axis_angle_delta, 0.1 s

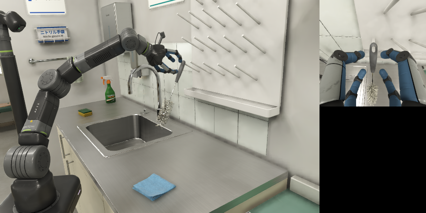R 597 325 378, 75 42 -52, 6 -81 -58, 57, tips 0 -37 146, 36 0 146, 0 36 147, -36 0 146. Camera 486 -838 518, 3 96 -28, 100 -5 -6

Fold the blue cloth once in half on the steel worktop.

position: -4.3 -2.3 2.6; rotation: -0.37 0.89 -0.26 0.2; gripper: 5.6; thumb: 0.0 0.0 0.0; index: 0.0 0.1 0.0; middle: 0.1 0.0 0.0; ring: 0.0 0.0 0.0
